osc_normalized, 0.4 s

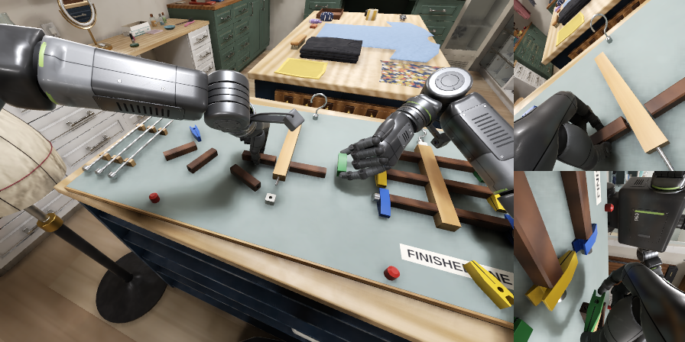R 522 -133 55, 13 76 -64, -99 17 0, 41, tips 14 6 124, 15 79 125, 6 45 63, -11 43 56, -22 42 51. L 547 68 38, 0 0 -100, -99 16 0, 7, tips 15 -32 124, 16 -61 125, 6 -45 63, -10 -43 55, -22 -42 51. Base. Camera 160 12 389, 69 11 -72, 14 -99 -2

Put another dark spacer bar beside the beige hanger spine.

[0.000, 0.000, 0.000, 0.000, 0.000, 0.000, 0.46, 0.000, 0.000, 0.000, 0.000, 0.000, 0.000, 0.000, 0.000, 0.000, 0.000, 0.000, 0.000, 0.000, 0.000, 0.000, 0.002, -0.003, -0.030, 0.000, 0.000, 0.000, 1.00, 0.000, 0.000, 0.000, 0.000, 0.000, 0.000, 0.000, 0.000, 0.000, 0.000, 0.000, 0.000, 0.000, 0.000, 0.000, 0.000, 0.000, 0.000]
